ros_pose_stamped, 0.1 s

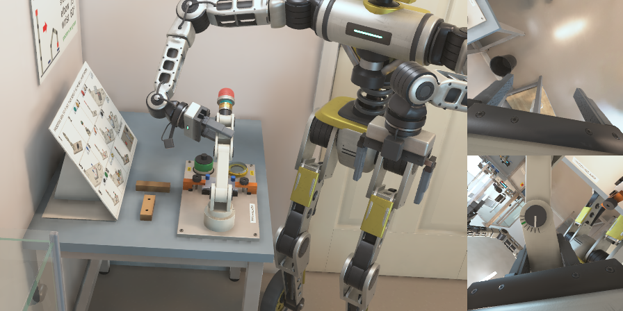R 348 -235 203, -21 95 -22, -44 -30 -85, 42. L 528 235 353, 0 0 -100, 0 100 0, 110. Base. Camera 1469 452 936, -74 -44 -51, -55 83 8
right_pose: {position: {x: 0.3478, y: -0.2348, z: 0.2030}, orientation: {x: -0.773, y: 0.120, z: 0.223, w: 0.581}}
right_gripper: {position: 0.0420}
left_pose: {position: {x: 0.5282, y: 0.2350, z: 0.3532}, orientation: {x: 0.000, y: -1.000, z: 0.000, w: 0.000}}
left_gripper: {position: 0.1100}
base: {forward: 0.0000, left: 0.0000, turn_left: 0.000}

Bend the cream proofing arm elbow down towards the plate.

right_pose: {position: {x: 0.3467, y: -0.2357, z: 0.1973}, orientation: {x: -0.759, y: 0.072, z: 0.176, w: 0.622}}
right_gripper: {position: 0.0276}
left_pose: {position: {x: 0.5283, y: 0.2350, z: 0.3532}, orientation: {x: 0.000, y: -1.000, z: 0.000, w: 0.000}}
base: {forward: 0.0000, left: 0.0001, turn_left: 0.001}
